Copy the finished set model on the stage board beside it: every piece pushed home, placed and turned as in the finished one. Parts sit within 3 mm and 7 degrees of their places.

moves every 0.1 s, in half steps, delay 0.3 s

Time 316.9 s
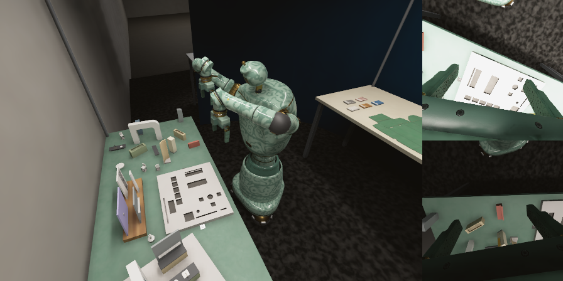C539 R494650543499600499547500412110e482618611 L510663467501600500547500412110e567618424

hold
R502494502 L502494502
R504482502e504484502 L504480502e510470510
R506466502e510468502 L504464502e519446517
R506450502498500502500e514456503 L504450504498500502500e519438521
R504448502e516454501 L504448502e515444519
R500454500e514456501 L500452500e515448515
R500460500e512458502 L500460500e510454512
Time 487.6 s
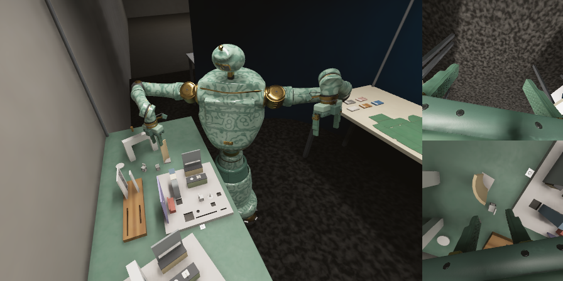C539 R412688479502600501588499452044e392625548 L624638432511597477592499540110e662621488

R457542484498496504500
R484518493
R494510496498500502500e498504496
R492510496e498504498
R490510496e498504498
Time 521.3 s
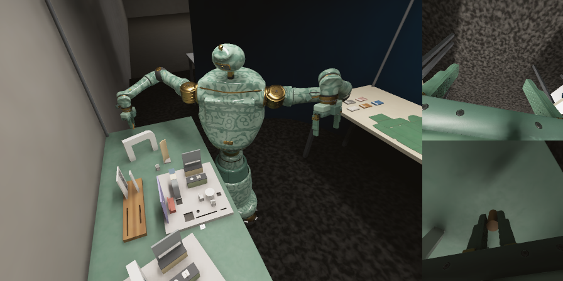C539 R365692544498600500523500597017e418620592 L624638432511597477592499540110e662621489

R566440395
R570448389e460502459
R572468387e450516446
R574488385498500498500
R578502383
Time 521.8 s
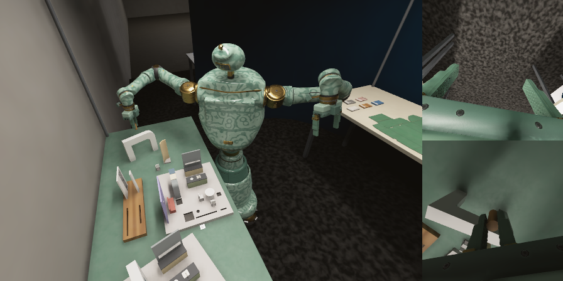C539 R380677519498600500523501597017e411616585 L624638432511597477592499540110e662621489

R578508385
R580510385
R578510389
R578508389
R582508389
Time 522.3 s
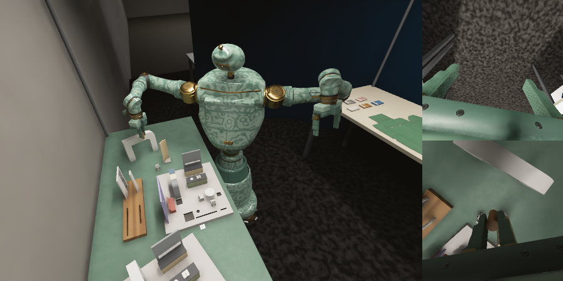C539 R402677486499600500523501597017e396623561 L624638432511597477592499540110e662621488

R582510391e491540360
R584510389496500500500
R584508391
R584510393
R584510395
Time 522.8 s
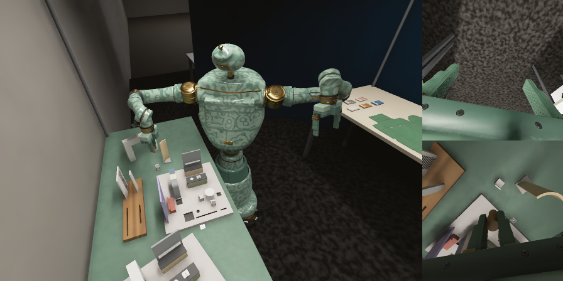C539 R422680459499600499523502597017e391634524 L624638432511597477592499540110e662621489

R584510395
R586512395
R586516397
R586528399
R582542401
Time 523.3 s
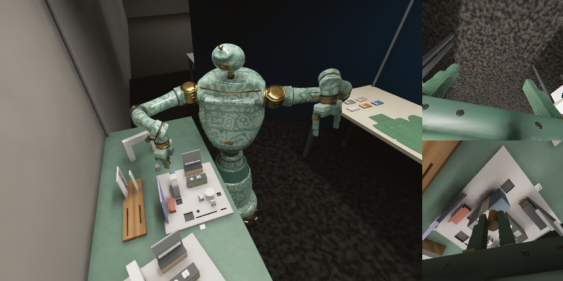C539 R445682430499600499524502597017e404639489 L624638432511597477592499540110e662621489

R577558407
R573570415
R565582425e594528452
R556584436e591526463
R536572455
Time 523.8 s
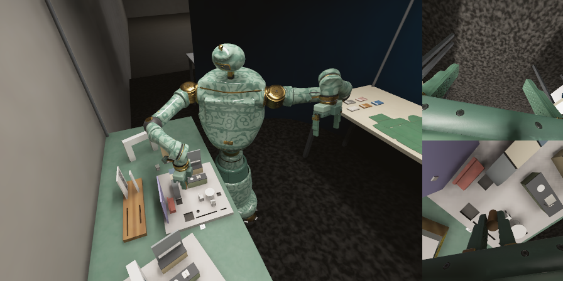C539 R467695405499600499523501597017e430645467 L624638432511597477592499540110e662621489

R517558477
R504540490
R498526498
R496512500
hold
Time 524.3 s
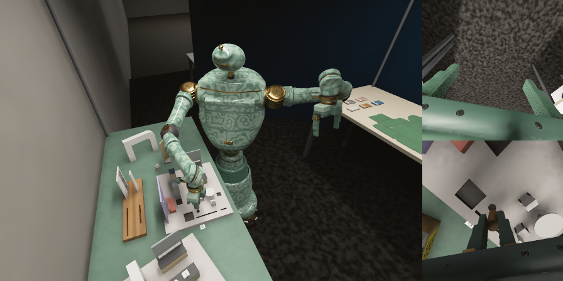C539 R476713394499600498523502597017e446651461 L624638432511597477592499540110e662621489

hold
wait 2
R500506500498500500500
R500512500
R500514502
R500512500
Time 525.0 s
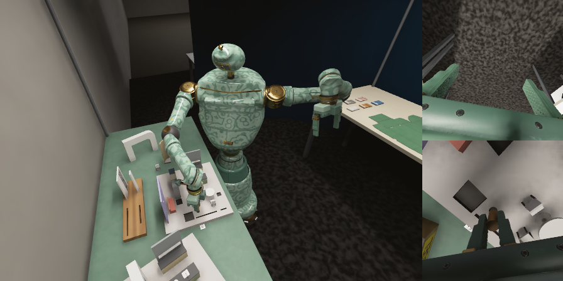C539 R475714394499600497523503597017e446653461 L624638432511597477592499540110e662621489

R500512500
R500512500
R500514500498500500500
R500512500
hold
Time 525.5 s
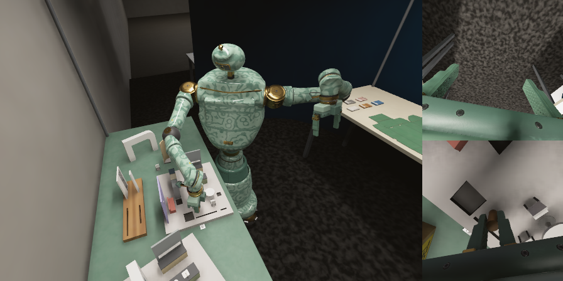C539 R475718394499600497523503597017e447655462 L624638432511597477592499540110e662621489

hold
hold
R500506500500500500513
hold
hold
hold
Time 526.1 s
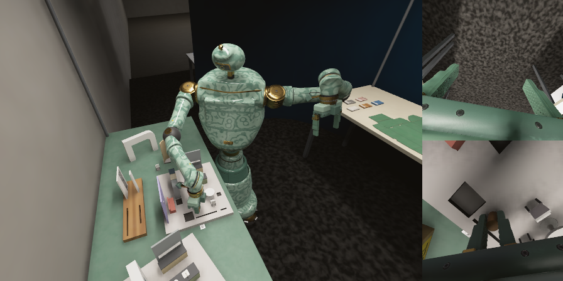C539 R475719394499600496523504597017e447655462 L624638432511597477592499540110e662621489

hold
hold
hold
R500470502
R500444502
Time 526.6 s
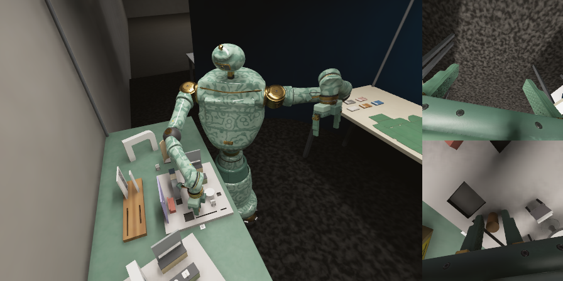C539 R476720394499600496523504597030e447656462 L624638432511597477592499540110e662621489

R500436500
R500446502
R500462502
R500478500
R500488500
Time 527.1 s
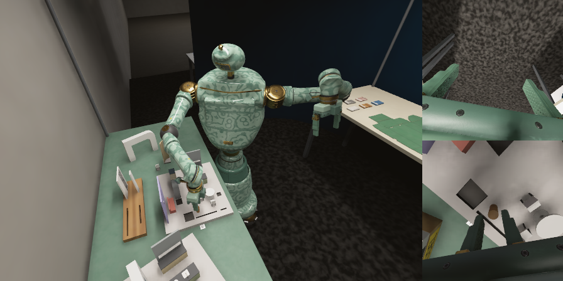C539 R476708394499600496523504597030e444649461 L624638432511597477592499540110e662621489

hold
hold
hold
B501502500
B504507500
B509513500
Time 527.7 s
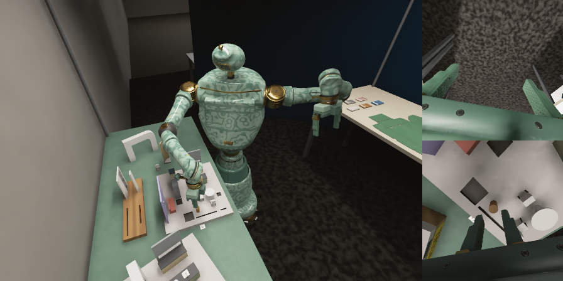C539 R476705394499600496523504597030e444648461 L624638432511597477592499540110e662621489

B513520500
B517527500
B520533499
B523537499
B525539499
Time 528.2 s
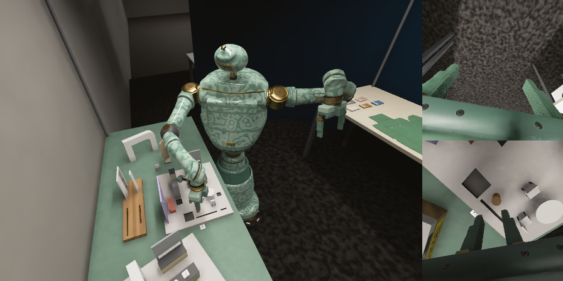C539 R481705389499600496523504597030e451648454 L629638426511597477592499540110e669621481

B526541500
B527541500
B526540499
B523538499
B521533500
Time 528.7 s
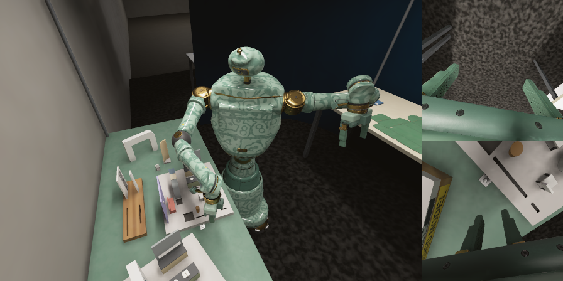C539 R500705369499600496524504597030e468648436 L648638407511597477592499540110e687621463

B518528500
B514522500
B510516499
B505508500
hold
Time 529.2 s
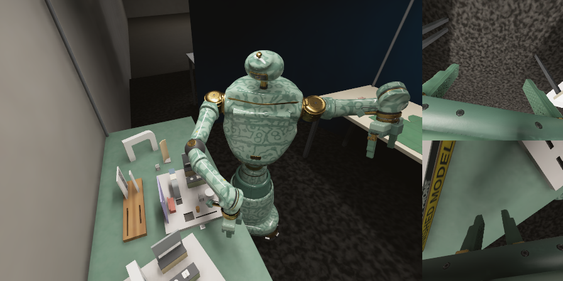C539 R512705356499600496524504597030e481648422 L661638393511597477592499539110e700621449

hold
hold
hold
hold
hold
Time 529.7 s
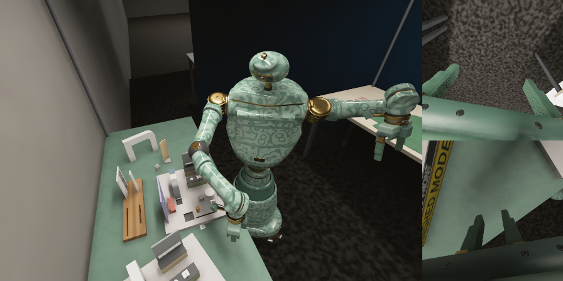C539 R515705354499600496524504597030e483648420 L663638391511597477592499539110e702621447

R494496504500500500506
R475486515500502500500
R447472530500506500500
R418458545500512500500
R400448556500516498500
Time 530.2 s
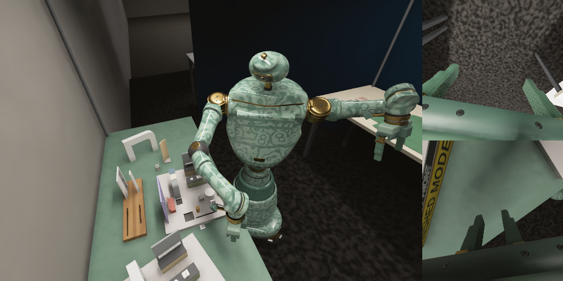C539 R514704354499600496524504597036e480647421 L663638391511597477592499539110e702621447

R390442562502518498500
R390444562504520500500
R388444562502524500500
R388442562502528498500
R390442564502528498500
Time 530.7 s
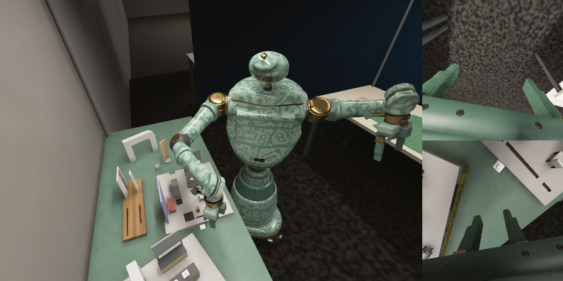C539 R490692368499600496536504593036e455641436 L663638391511597477592499539110e702621447

R388444562502530500500
R386452564504532500500
R384460564504532500500
R382472567502532500500
R379482569502534500500
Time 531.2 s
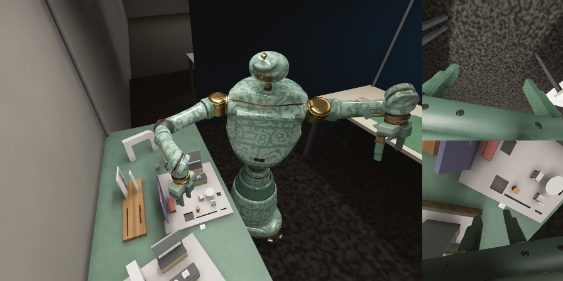C539 R461678384499600496559504581036e439633456 L663638391511597477592499539110e702621447

R379492569502534500500
R378500567502534500500
R378506567502532500500
R380508567500530500500
R381512569500528500500
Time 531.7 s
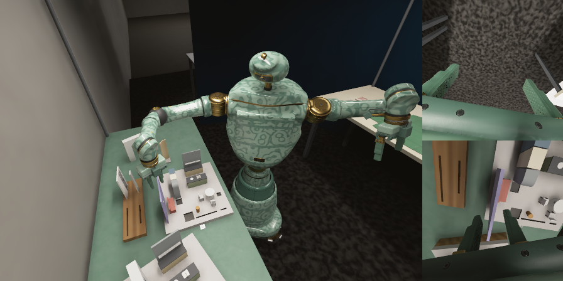C539 R429673402499600498580502559036e432631476 L663638391511597477592499539110e702621447

R382514567502524502500
R386514562502522502500
R394514558500518502500
R416514545500512502500
R439512532500508502500
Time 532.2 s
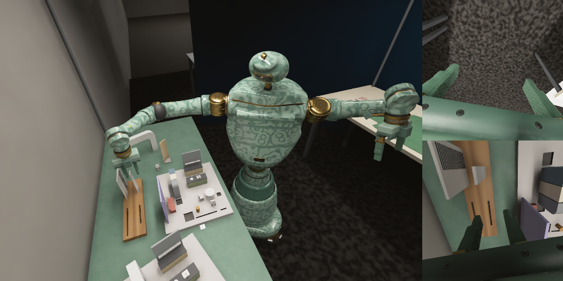C539 R397676421500600499593500537036e430630484 L663638391511597477592499539110e702621447

R463510517
R480508509
R492504504
hold
hold
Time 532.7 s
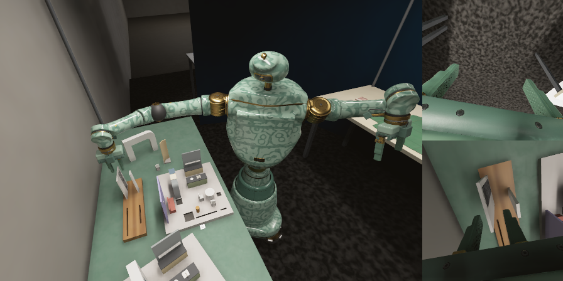C539 R380679430500600499596500529036e431631482 L663638391511597477592499539110e702621447

hold
hold
hold
R500498498
hold
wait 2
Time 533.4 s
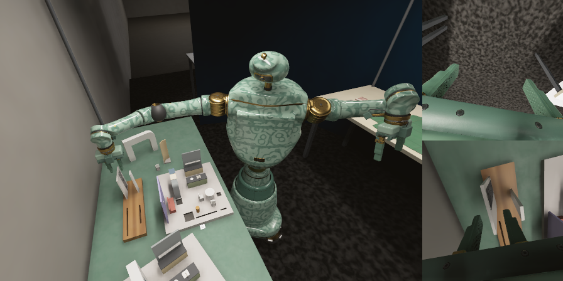C539 R379680431499600499596501529036e431631481 L663638391511597477592499539110e702621447

R500530502
R500558502500502500500
R500566502
R500558502
R502542502500500500500
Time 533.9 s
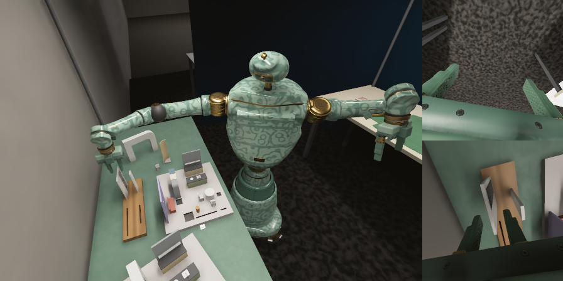C539 R379684430499600500596501529036e431633481 L663638391511597477592499539110e702621447

R502524502
R500510500
hold
hold
R500498502500500500464
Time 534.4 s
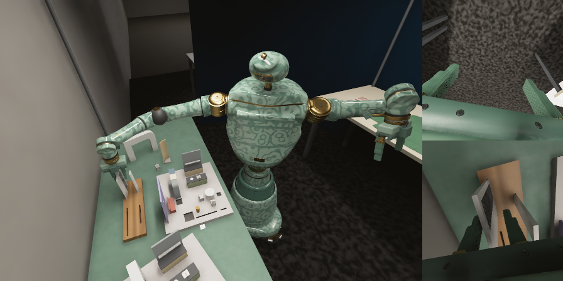C539 R379696430500600500596500528036e431637481 L663638391511597477592499539110e702621447

hold
hold
hold
hold
hold
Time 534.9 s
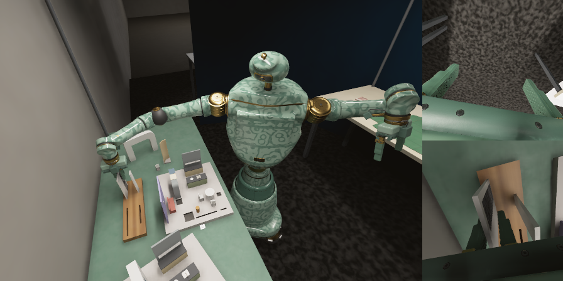C539 R379696430500600500596500528005e431637481 L663638391511597477592499539110e702621447

R500482500
R502458500
R508428498500498500500
R516404495
R524384491500496500500
R534372487500492500500
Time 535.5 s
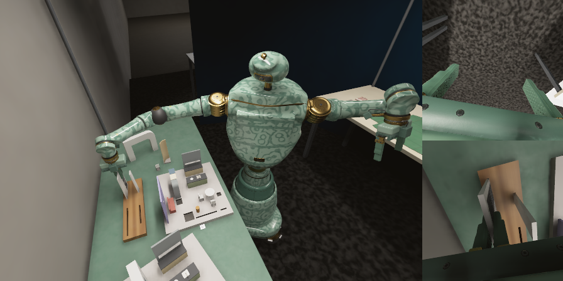C539 R379690430499600500596501528005e431634482 L663638391511597477592499539110e702621447

R547372482502488500500
R563380476502482498500e504446494 Le500500502
R585404467500470498500e506448500
R607426460500460500500e506456504
R620456457502450500500e506470502
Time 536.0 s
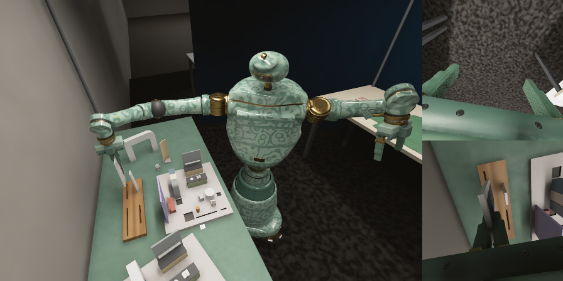C539 R388659427499600500594501535005e431622483 L663638391511597477592499539110e702621447

R628474453502442498500
R632484451500434496500
R632490451500430496500
R632498453500430498500
R630508453500430498500
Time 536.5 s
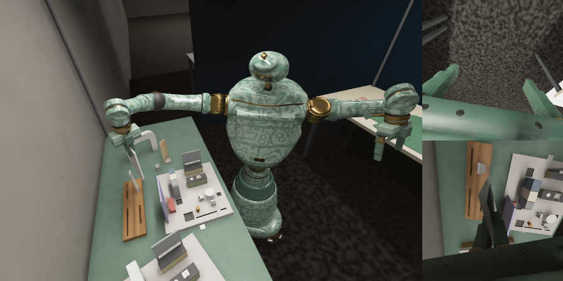C539 R418644415499600500570501571005e432615481 L663638391511597477592499539110e702621447

R628528453500432498500
R622548455500438498500
R613570460500448498500
R601584462500456498500
R595596466500462498500
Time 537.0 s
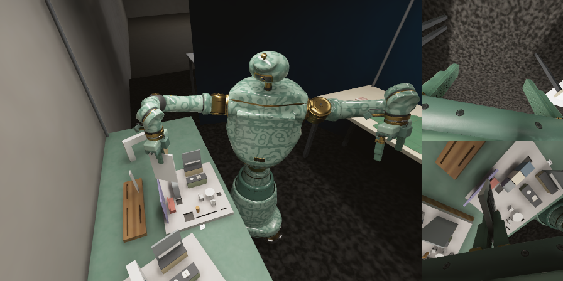C539 R452648403499600499515501599005e435615468 L663638391511597477592499539110e702621447

R591600469498468498500
R585600471498474498500
R575596473498480498500
R551582482500488498500
R528564491500494498500
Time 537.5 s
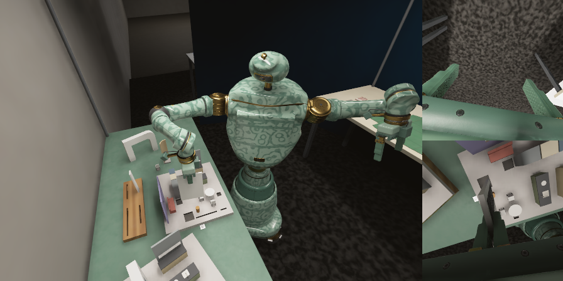C539 R477671393499600499479500598005e441626453 L663638391511597477592499539110e702621447

R512544498
R506526502
R502512502
hold
hold
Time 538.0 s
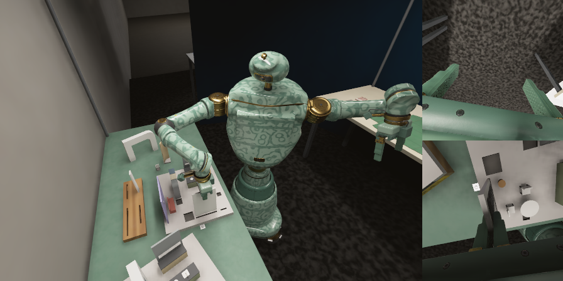C539 R486689389500600499471500596005e444634448 L663638391511597477592499539110e702621447

hold
R500504502
R500510502
R500512502
R500512502
R500512500
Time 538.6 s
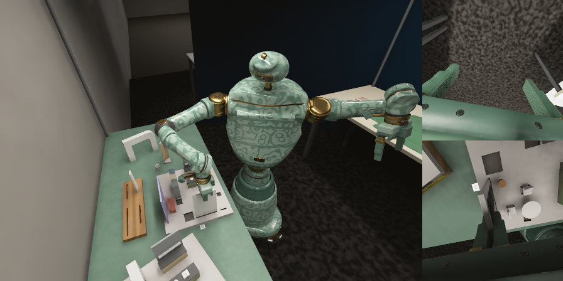C539 R486691389500600499471501596005e444635448 L663638391511597477592499539110e702621447

R500512500
R500512502
R500510502
R500506500
hold
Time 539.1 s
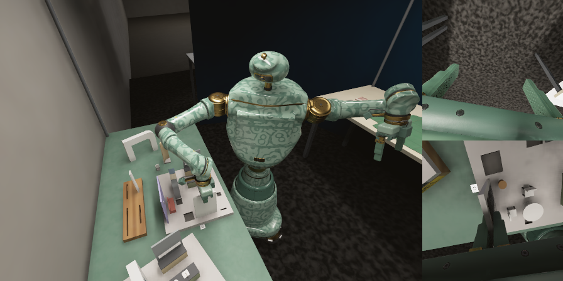C539 R486694389500600499471500596005e444637448 L663638391511597477592499539110e702621447

hold
R500506500500500498510
R500506500498500498506
hold
hold
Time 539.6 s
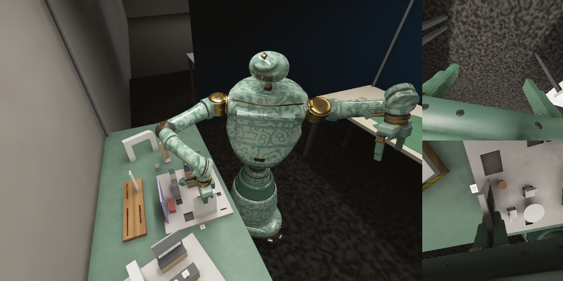C539 R486695389499600499471500596010e444637448 L663638391511597477592499539110e702621447

R500498502
hold
hold
hold
hold
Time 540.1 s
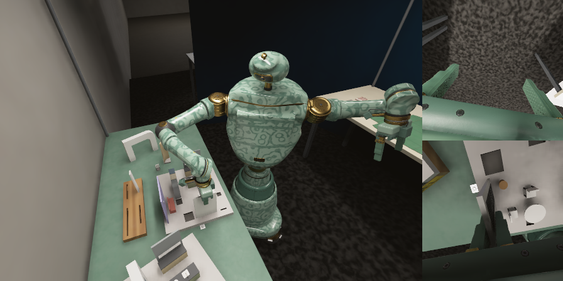C539 R486696389500600499471501596011e444638449 L663638391511597477592499539110e702621447

hold
hold
hold
hold
hold
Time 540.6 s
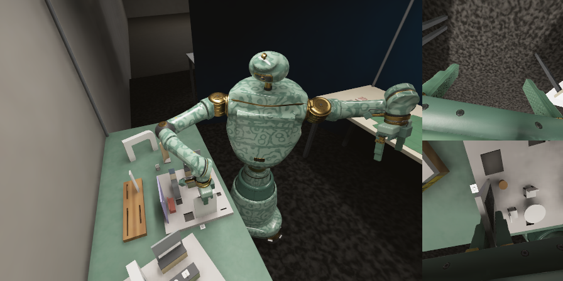C539 R486696389500600499471501596011e444638448 L663638391511597477592499539110e702621447

hold
hold
hold
hold
hold
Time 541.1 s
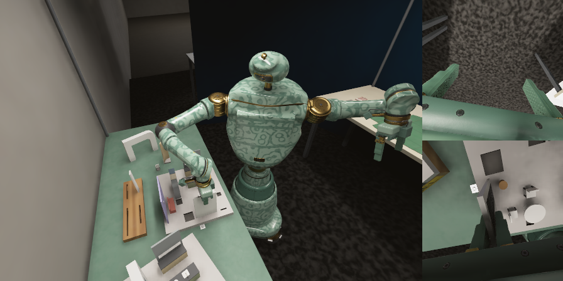C539 R486696389500600499471501596011e444638449 L663638391511597477592499539110e702621447

hold
hold
hold
hold
hold
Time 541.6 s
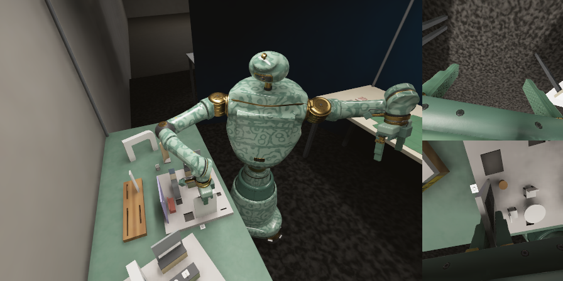C539 R486696389500600499471501596011e444638448 L663638391511597477592499539110e702621447

hold
hold
hold
hold
hold
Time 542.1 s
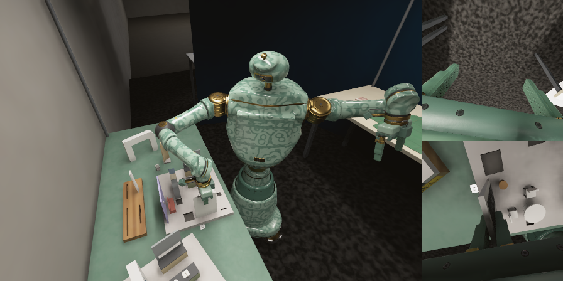C539 R486696389500600499471501596011e444638448 L663638391511597477592499539110e702621447

hold
hold
hold
hold
hold
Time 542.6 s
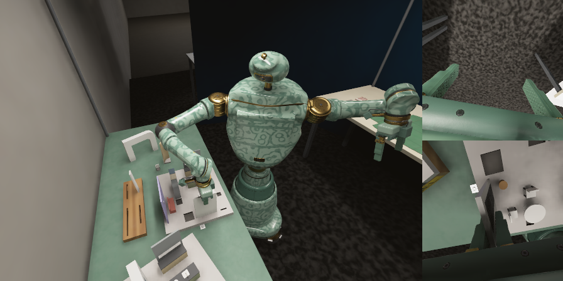C539 R486696389500600499471501596011e444638448 L663638391511597477592499539110e702621447

hold
hold
hold
hold
hold
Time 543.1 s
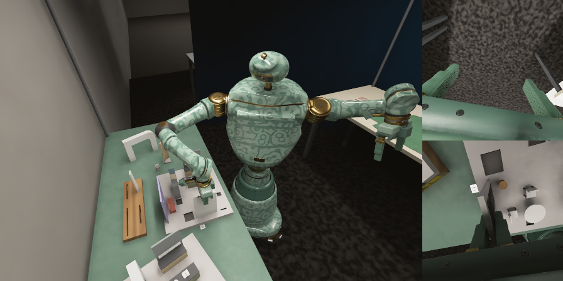C539 R486696389500600499471501596011e444638448 L663638391511597477592499539110e702621447

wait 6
R500472500500500500511
R500448500
R500440502
R500448502
R498460500
R500478500
R500490500
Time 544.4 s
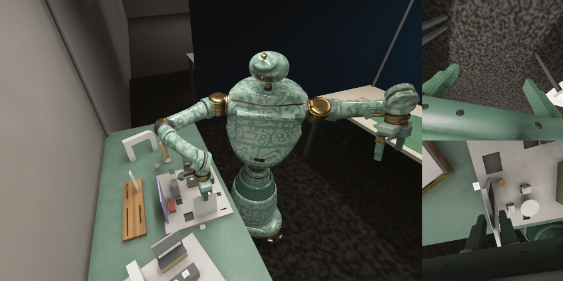C539 R486684390500600498471502596022e443632448 L663638391511597477592499539110e702621447

hold
hold
hold
R488482510500498500506
R473468525500496500500
R446474550500492500500
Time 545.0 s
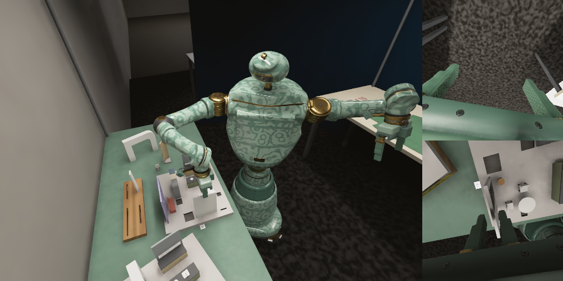C539 R486681389500600499471501596022e443630448 L663638391511597477592499539110e702621447

R423492571500488500500
R409500588500484500500
R406504598502480500500
R410504602502476502500
R414502603502474502500
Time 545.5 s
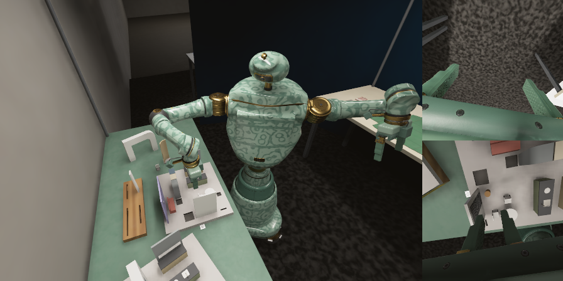C539 R471677404500600498463502593028e434628467 L663638391511597477592499539110e702621447

R418502607502472500500
R422504611500470500500
R426504613500468502500
R428504617502468502500
R434502619502470502500e541514623
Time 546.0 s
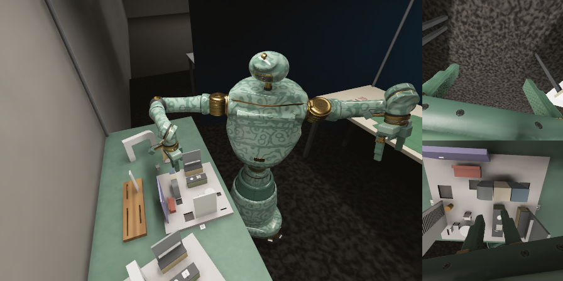C539 R446678435500600498439502579028e431629503 L663638391511597477592499539110e702621447

R439502620502472500500e553510618
R445504622502474500500e560500608
R449504624502476502500e568490599
R455502620500480502500e571486589
R460502612500484500500e567486572
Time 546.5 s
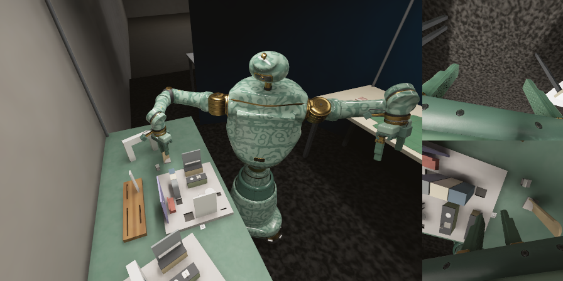C539 R431680464500600499422501563028e443631535 L663638391511597477592499539110e702621447

R471504589502490500500e552488550
R480506565502494500500
R487506539
R493508522
hold
